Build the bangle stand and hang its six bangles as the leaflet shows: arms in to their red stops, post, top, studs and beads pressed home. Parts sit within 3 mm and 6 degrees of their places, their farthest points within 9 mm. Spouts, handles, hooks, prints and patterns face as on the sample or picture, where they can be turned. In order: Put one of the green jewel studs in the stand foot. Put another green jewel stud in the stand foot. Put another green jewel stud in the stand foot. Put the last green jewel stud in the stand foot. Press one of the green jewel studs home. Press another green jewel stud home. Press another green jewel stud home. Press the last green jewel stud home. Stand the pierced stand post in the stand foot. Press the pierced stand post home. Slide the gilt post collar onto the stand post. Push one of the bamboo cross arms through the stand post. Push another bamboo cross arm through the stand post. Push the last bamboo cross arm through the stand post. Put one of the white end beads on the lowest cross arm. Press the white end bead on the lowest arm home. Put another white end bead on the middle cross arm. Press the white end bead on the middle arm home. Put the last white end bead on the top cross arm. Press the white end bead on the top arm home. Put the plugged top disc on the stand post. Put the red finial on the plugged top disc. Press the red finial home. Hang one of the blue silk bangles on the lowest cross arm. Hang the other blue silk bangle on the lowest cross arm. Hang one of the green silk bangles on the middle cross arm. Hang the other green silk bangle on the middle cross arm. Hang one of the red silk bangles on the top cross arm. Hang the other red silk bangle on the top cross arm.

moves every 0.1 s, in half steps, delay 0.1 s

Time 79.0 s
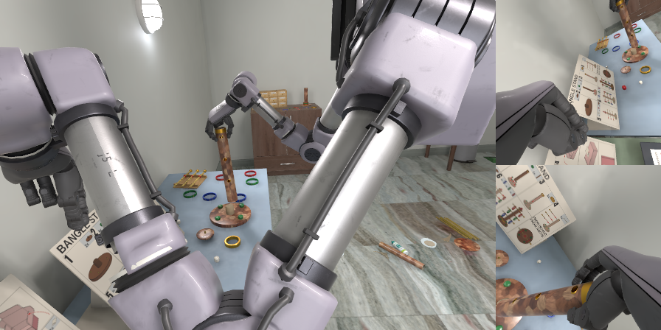C521 R469570500498594533401502489033t510522624i522568625m505572625r488543556l472540551e550576471 L433555338500600500549500413000t513461624i520452625m505451625r488459561l473461555e495562288

R499500498 Li500497500
R500502496498502501500 Li500497500
R500502494 Li500497500
R500502494 Li500497500
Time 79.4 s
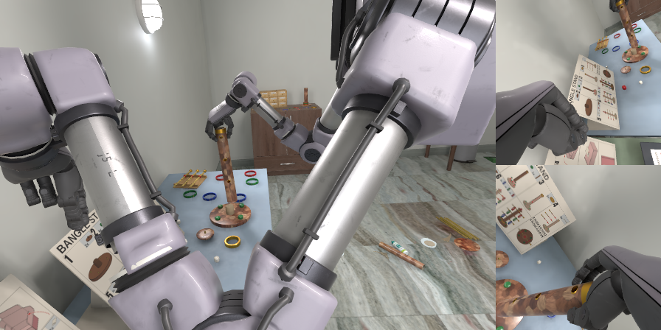C521 R469571500498595532401501490033t510522624i522568625m505572625r488543556l472540551e550577470 L433555338500600500549500413000t513461624i520452625m505451625r488459561l473461555e495562288

R500502494497500499500t508540484m500479492 Li500497500
R500502494 Li500497500
R500504496 Li500497500
R500508496 Li500497500
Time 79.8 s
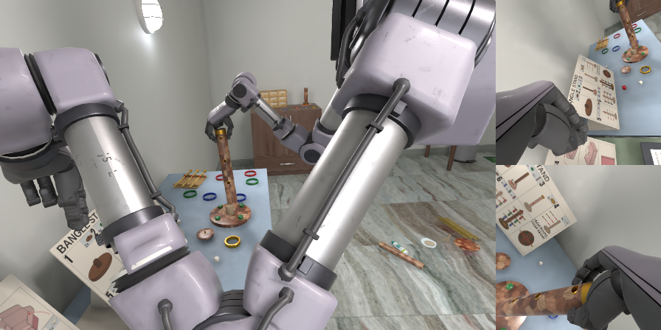C521 R468571498499595531401502490033t510522624i522568625m505572625r488543556l472540551e550577469 L433555338500600500549500413000t513461624i520452625m505451625r488459561l473461555e495562288

R500512496498502501500 Li500497500
R501518497 Li500497500
R500524500 Li500497500
R500526500 Li500497500
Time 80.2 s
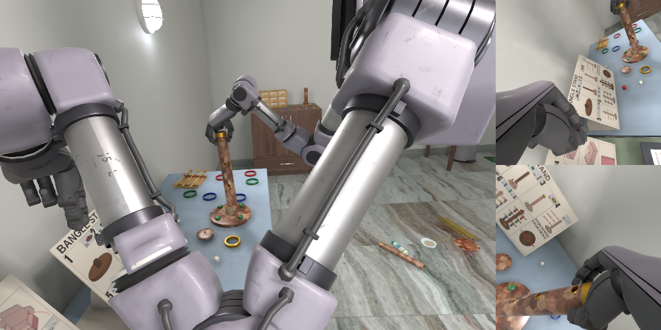C521 R469575498499595531400501491033t510522624i522568625m505572625r488543556l472540551e552578467 L433555338500600500549500413000t513461624i520452625m505451625r488459561l473461555e495562288

R500526500 Li500497500
R500526500 Li500497500
R500526500 Li500497500
R504530498 Li500497500
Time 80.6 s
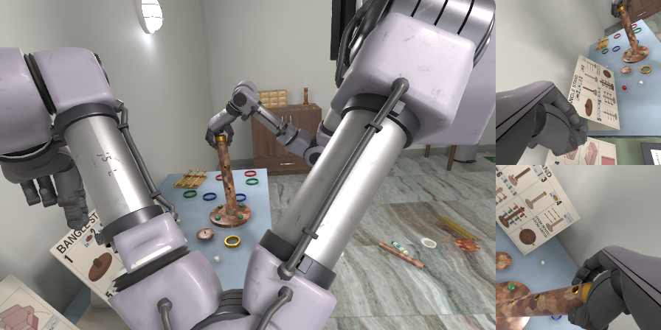C521 R468578498497595531400500491033t508522624i522567624m505572625r488543556l472540551e553579466 L433555338500600500549500413000t513461624i520452625m505451625r488459561l473461555e495562288

R507530495 Li500497500
Li500497500
Li500497500
R507528497 Li500497500
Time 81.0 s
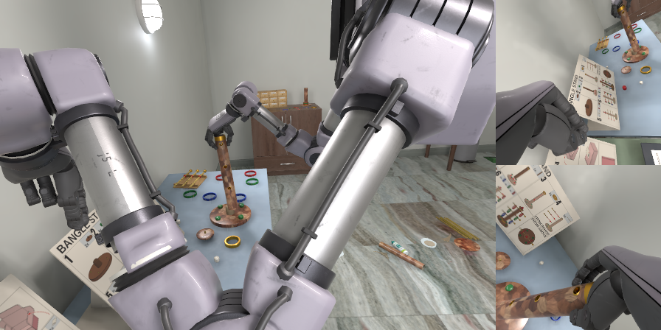C521 R468578498497595532400500491032t506522623i522566624m505572624r488543556l472540551e554580465 L433555338500600500549500413000t513461624i520452625m505451625r488459561l473461555e495562288

Li500497500
Li500497500
R507524497 Li500497500
R507516497 Li500497500
R507502497 Li500497500
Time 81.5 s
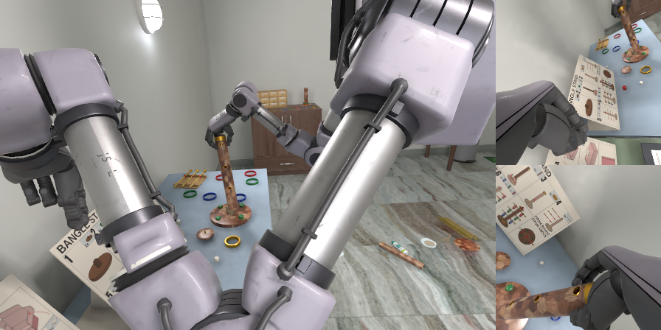C521 R468578498497595532400500491032t506522623i522566624m505572624r488543556l472540551e553580465 L433555338500600500549500413000t513461624i520452625m505451625r488459561l473461555e495562288

R506486498 Li500497500
R502472499 Li500497500
R498460501 Li500497500
R498464501 Li500497500
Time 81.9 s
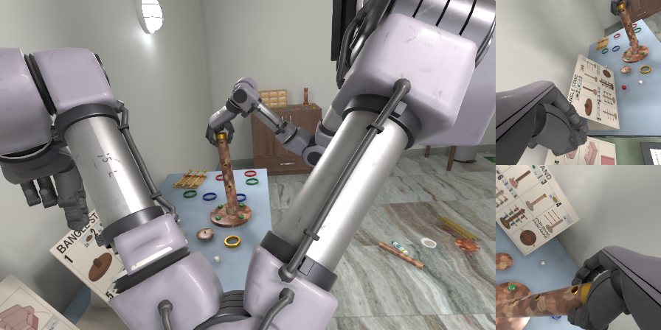C521 R469573498498595531400501491033t509522624i522567624m505572625r488543556l472540551e550578468 L433555338500600500549500413000t513461624i520452625m505451625r488459561l473461555e495562288

R500476500 Li500497500
Li500497500
R500496500t508541484m500480493 Li500497500
Li500497500
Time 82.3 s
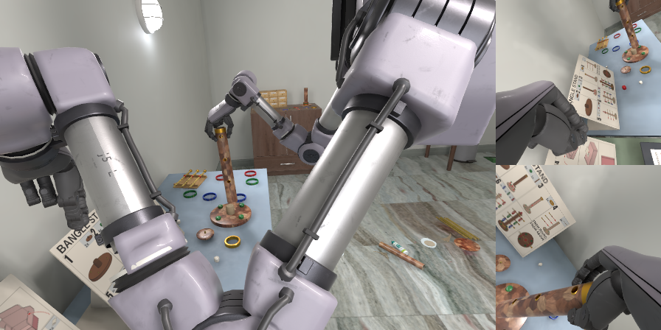C521 R469569498499595531400501491033t509522624i522567624m505572625r488543556l472540551e549577469 L433555338500600500549500413000t513461624i520452625m505451625r488459561l473461555e495562288

Li500497500
Li500497500
R500504500t507541484 Li500497500
R501506502500498500500 Li500497500
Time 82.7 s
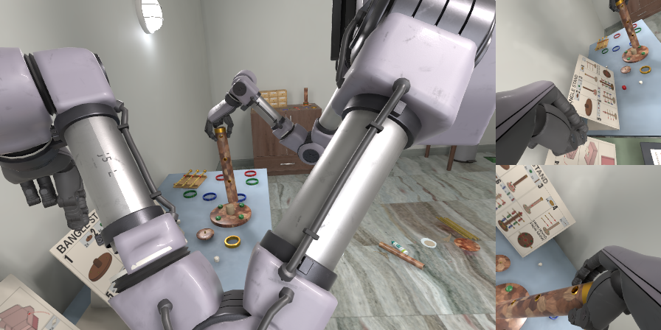C521 R469570498498595531400501491033t508522624i522567624m505572625r488543556l472540551e549577469 L433555338500600500549500413000t513461624i520452625m505451625r488459561l473461555e495562288

R503512501 Li500497500
R503518501500498500500 Li500497500
R503524501 Li500497500
R501526502 Li500497500
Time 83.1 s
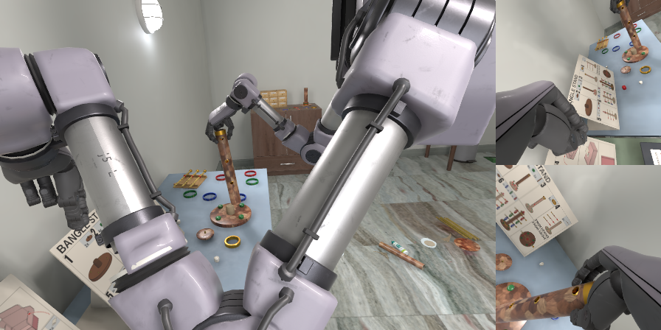C521 R469573498498595531401501490033t505522623i522567624m505573625r488543556l472540551e552578469 L433555338500600500549500413000t513461624i520452625m505451625r488459561l473461555e495562288

R501526502 Li500497500
R500526500 Li500497500
R500524500 Li500497500
R500524500 Li500497500
